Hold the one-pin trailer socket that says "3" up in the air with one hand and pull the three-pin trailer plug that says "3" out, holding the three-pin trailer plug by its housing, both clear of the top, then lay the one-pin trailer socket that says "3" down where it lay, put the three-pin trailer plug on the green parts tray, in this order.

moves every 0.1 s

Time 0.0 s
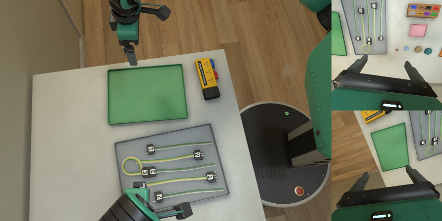C571 R476664357500600500500500400110e541622423 L483664244500600500499500400110e555623186

R501499501 L501499501
L502503504500500502500
L504509509500499504460
L506519516500498507460
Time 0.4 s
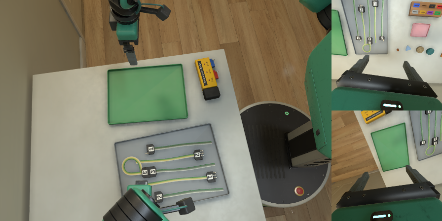C571 R476664357500600500500500400110e541622423 L484667247496600500500500400091e555623185

L508528523500498510460
L510536528500498513470
L511539531499497514500e497510499
L512541533499497515500e493509504
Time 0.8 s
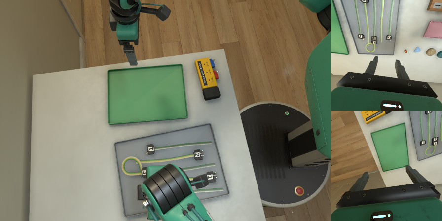C571 R476664357500600500500500400110e541622423 L488683259478598498504499400050e555628184

L511541534500497515500e489510508
L509543532500497514500
L507544529499497513500
L502545525499498512500
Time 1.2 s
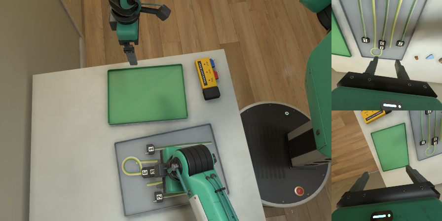C571 R476664357500600500500500400110e541622423 L491702272459591496508499400050e550633188

L497543520500498510500e481520517
L494536512500499506500
L493526506500499503500
L495514501
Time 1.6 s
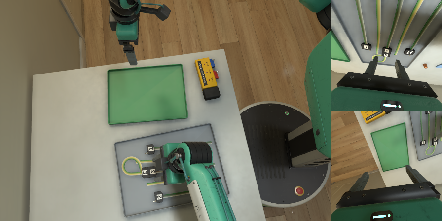C571 R476664357500600500500500400110e541622423 L489716276452588495510500401050e544640194

L498506500500500501500
hold
hold
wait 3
L502498500
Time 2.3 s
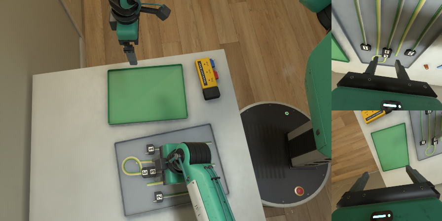C571 R476664358500600500500500400110e541622423 L488717276452587495510500400050e543641194

hold
hold
L500500500500500500493
L498506500
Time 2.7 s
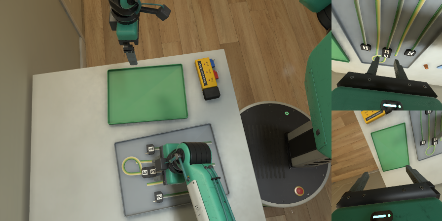C571 R476664357500600500500500400110e541622423 L488717276452587495510500400043e543641194

L495513500500501500500
L494521500
L495524500e495512505
L498521500e496509504
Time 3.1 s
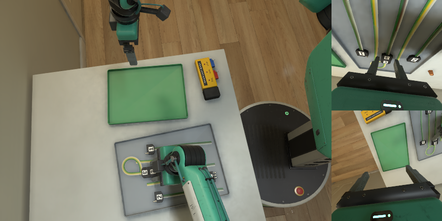C571 R476664357500600500500500400110e541622423 L486726276452587495509500400043e542646195

L499514500500500500500
hold
L501501500
L501499500
L501499500500500500460
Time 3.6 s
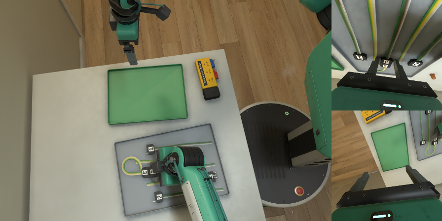C571 R476664357500600500500500400110e541622423 L485729276452588496509500400043e541648196

L501499500500500500460
L501499500500500500463
hold
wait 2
L502492500
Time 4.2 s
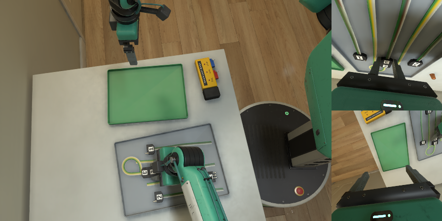C571 R476664357500600500500500400110e541622423 L486729276452588496509500400034e541648196

L504483500
L507471501
R502499499 L510462502e505480496
R504499495500502498500 L511454501e506476497
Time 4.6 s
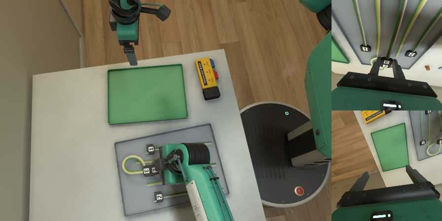C571 R476664357501600500500500400110e541622423 L488716277452588496509500400034e543642194

R507500490500504496460 L512451502e507475497
R510501482500506493460 L513449504500501500500e508475496
R514502476499508490460 L514451507500503500500e507476499
R516501471499510488463 L515455516500506500500e503478504
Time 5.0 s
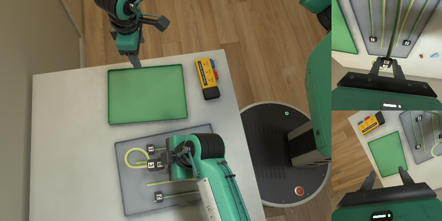C571 R481664349512599498489500401058e539622418 L494695279452588497506500400034e547631192

R517502469498511486500 L517460526500509500500e498480511
R517502467497511486500 L518470536499513500500e492484517
R517502467497511487500 L518480543500517500500e489489521
R518503466496511487500 L518488546500518499500e487493523
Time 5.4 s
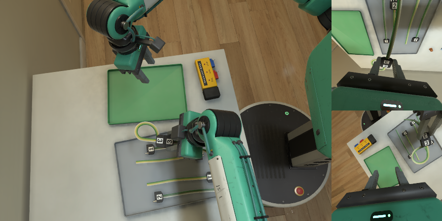C571 R487665335531595492473500404050e534624409 L501684294452588507486500401034e544624199

R519505466496511487500 L517490544500517500500e486496525
R520509467496510488500 L515492542500516500500e487496523
R520513470496509490500 L514493538501515500500e489497521
R517515479497506493500 L511495528500511500500
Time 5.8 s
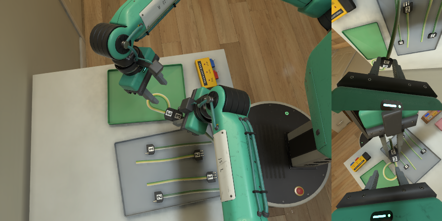C571 R495670321544588481460500408050e531629403 L507681311455588517464500407034e539621209

R512513488498503497500 L508496519500508500500
R507507496 L505497510
hold
hold
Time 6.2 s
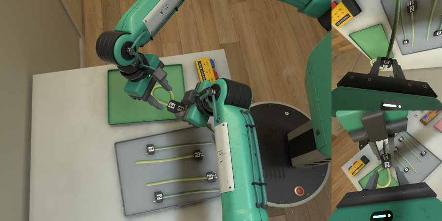C571 R497673319545587480459500409050e530632404 L508680315456588519459500409034e538621212

hold
hold
hold
hold
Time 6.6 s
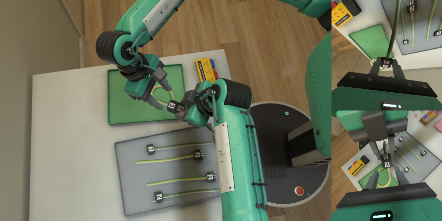C571 R497673320545587480459500409050e530632404 L508680315456588519459500409034e538621212

hold
R502499500
hold
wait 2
R505503498
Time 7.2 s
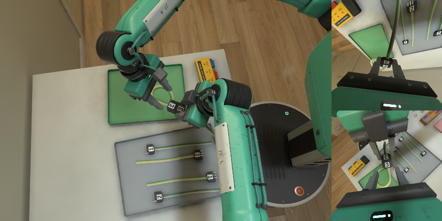C571 R498673319545587480459500409050e530632404 L508680314456588519459500409034e538621212

R509507495499499499500
R511512493
R512514493
R510513496
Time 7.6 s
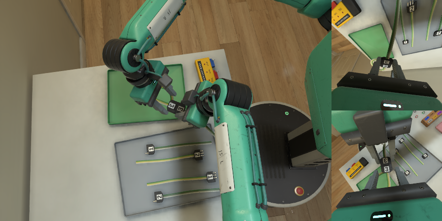C571 R501678317546586479460500409050e530634405 L508680314456588519459500409034e538621212

R507509498
R504505499
hold
hold
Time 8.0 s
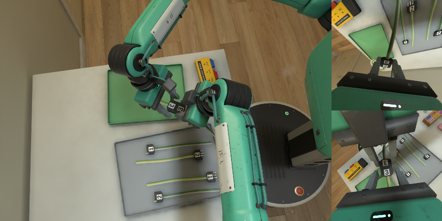C571 R503681316546586479460500409050e530636405 L508680314456588519459500409034e538621212

R501498500500500500460
R501498500500500500460
R502499500500500500461
hold
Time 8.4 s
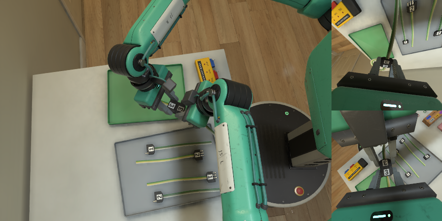C571 R503680316546586479460500409034e530636405 L509680314456588519459500409034e538621212

hold
hold
R501499500
R499499501500499501500 L502499499500500499500
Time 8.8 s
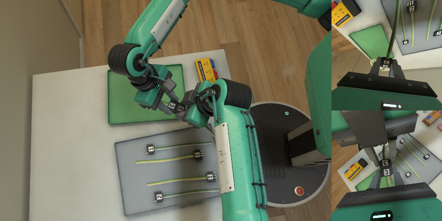C571 R503680316546586479460500409034e530636405 L508680314457588519459500409034e538621212

R496498502501500502500 L506498498499500498500
R493497504501500503500 L509498497498500497500
R489497507502500504500 L512498496498501496500
R487498508502500505500 L513498497498501495500
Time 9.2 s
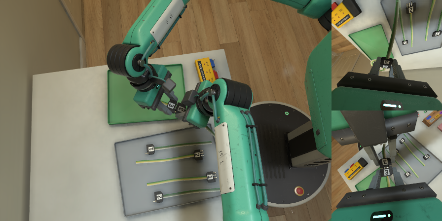C571 R502680316546587480460500408034e530635404 L509680314458589519459500409034e538621211

R488498508 L512499497
hold
hold
hold
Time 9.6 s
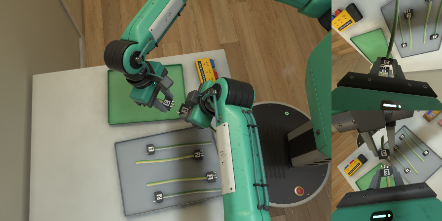C571 R499679318542589481460500408034e530634405 L512680313461590517459500409034e538620211

hold
hold
hold
hold
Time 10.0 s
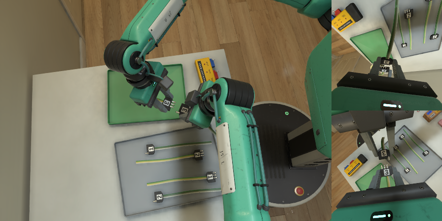C571 R499680318542589481460500408034e530634405 L511680313461590517459500409034e538620211

L508500496
L513500490500498500500
L510501478500493500500
L503502467500488500500e512502478
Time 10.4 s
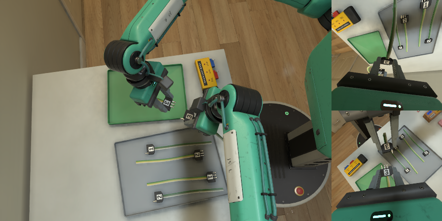C571 R499680318542589481460499408034e530634405 L515680307460590515465500406034e540620207

L494504461500484500500e514502475
L487505459500482500500e514504476
L484506459500481501500e513506477
R501500501 L483508459500481501500e512508479
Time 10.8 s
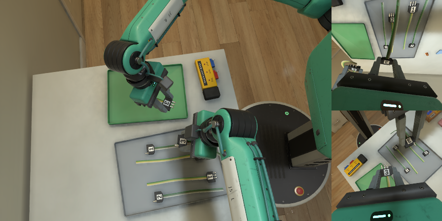C571 R499680318542589481460500408034e530634405 L510683292457590506487500401034e546622197

R498505503499500499500 L480516462500483500500
R495511507499500497500 L476527468500486500500
R491519513498500495500e498514501 L473538479500491500500
R487525517497501493500 L473543489499496501500
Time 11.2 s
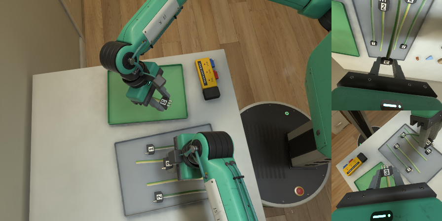C571 R496686321547586479460500408034e530638405 L498696278457590497508501400034e548629191

R486529520496501492500 L474545495e488523507
R485530521496500492500 L476545499e487523510
R485530521497500492500 L480546500e488525509
R485530521497500492500 L485546500e490525507
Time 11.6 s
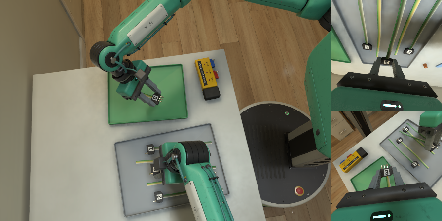C571 R489699330557578474459500409034e529648406 L488716277457590496509500400034e544639194

R486529520497500493500 L491539500e492521507
R487527518497500493500 L495529500
R490521514498500495500 L498520501
R494514510498500497500 L500512501
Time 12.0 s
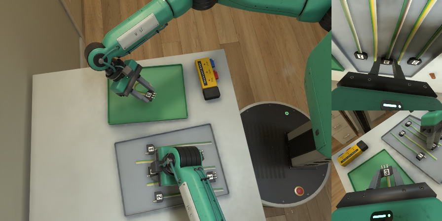C571 R484709337564571471459499409034e528658402 L486728276456590496508500400034e541646196

R498507505 L501505500
R500501502 L501501500
R501499500500499500500
hold
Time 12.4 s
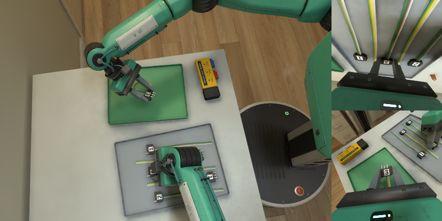C571 R483711338565570471460499408034e528659401 L486729276456590496508500400034e541647196

hold
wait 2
L501500500500500500510
L501500500500500500509
hold
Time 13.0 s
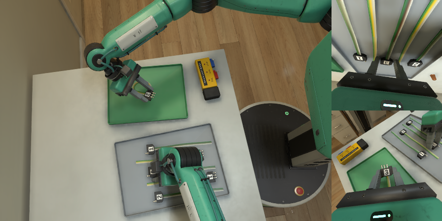C571 R483711338565570471460499408034e527659401 L486729276456590496508500400044e541647196

L501499501
R502502501 L501496501
R503509500 L502490501
R505519499 L504481501
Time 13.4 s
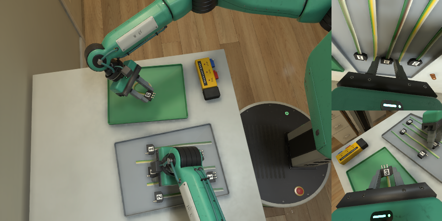C571 R483712338565570471460499408034e528660401 L486727276456590496508500400043e541647196

R507529498 L506472501e503484498
R511531497501500500500 L507464501
R518527494 L509458501
R520518493501500502500 L511457501
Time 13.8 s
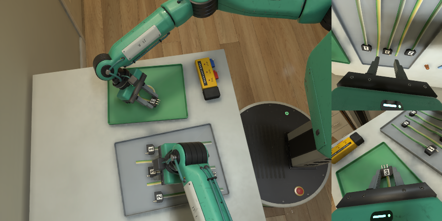C571 R488725336565570472460500408034e528666402 L489713277456590497508500400043e544639194

R515510494501500505500 L511460501e506480498
R509504497502500506500 L509466501
R506502498502501506500 L506476501
R505501499502500505500 L504486500
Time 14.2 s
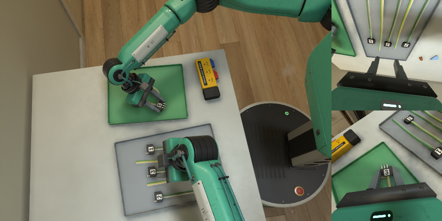C571 R492728334561575473460500408034e530666407 L492700277456590496508500400043e546632192

R503501499501500502500 L502493500
hold
hold
R501500500500500500512
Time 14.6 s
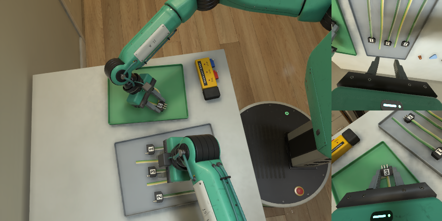C571 R493728334558577474460500408034e530665408 L492698277456590496508500400043e547631192

hold
hold
hold
hold
R500495500
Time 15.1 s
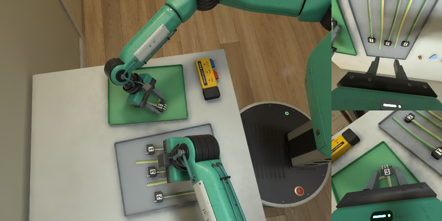C571 R493728334558577474460500408046e530665408 L492698277456590496508500400043e547631192

R499488501e498492497
R496478502
R494469503
R491462505
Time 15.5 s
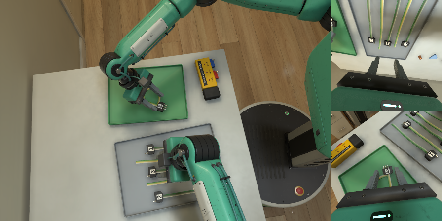C571 R490718335558577474460500408046e529660408 L492698277456590496508500400043e547631192

R489458506
R489461506
R490465505
R492473504
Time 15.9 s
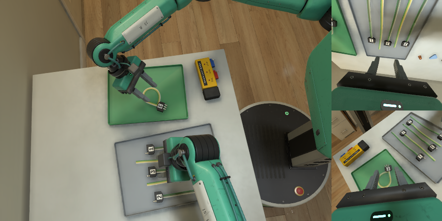C571 R485702337558577474460500408046e529653406 L492698277456590496508500400043e547631192

R495482503
R498490502
hold
hold
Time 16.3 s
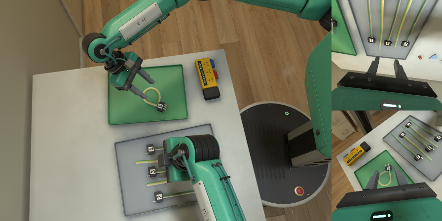C571 R484699337558577474460500408046e529651405 L492698277456590496508500400043e547631192

hold
hold
hold
hold
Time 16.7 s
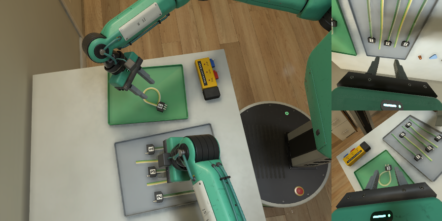C571 R484699337558577474460500408046e529651405 L492698277456590496508500400043e547631192

hold
hold
hold
hold
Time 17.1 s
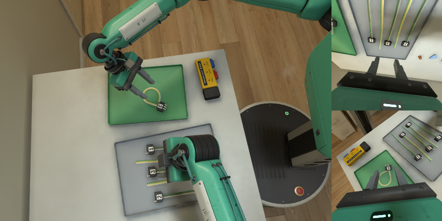C571 R484699337558577474460500408046e529651405 L492698277456590496508500400043e547631192

done
